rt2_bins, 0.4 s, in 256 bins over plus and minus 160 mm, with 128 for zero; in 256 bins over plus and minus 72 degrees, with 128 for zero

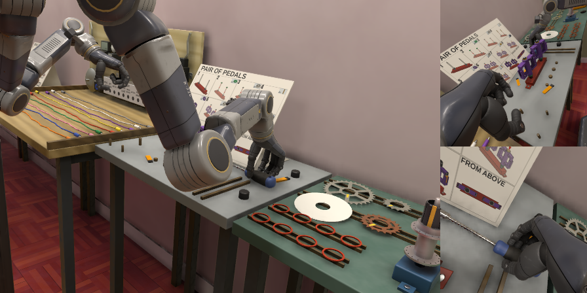R 530 -206 21, -9 17 -98, 99 -9 -11, 28, tips 16 23 125, 22 65 125, 4 67 126, -12 67 122, -26 63 109. L 369 263 179, -7 -35 -93, -70 69 -20, 14, tips 18 -27 106, 17 -67 108, 6 -44 74, -10 -40 66, -21 -39 60. Base. Camera -260 -757 390, 72 63 -30, 68 -73 9

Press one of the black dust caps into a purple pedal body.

0 128 128 128 128 128 128 146 127 124 128 127 134 128 128 132 128 128 133 128 127 137 128 128 128 128 128 128 128 219 128 128 128 128 128 128 128 128 128 128 128 128 128 128 128 128 128 128
